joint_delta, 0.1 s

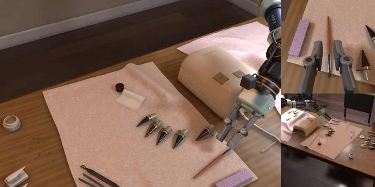R joints -53 12 68 -46 -48 -115, 424 354 64, 77 13 -62, 17 -99 0, 18. Torso joints 414. Base. Camera 880 713 650, -40 -66 -64, -85 52 0

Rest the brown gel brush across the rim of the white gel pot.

R502503491498506503500
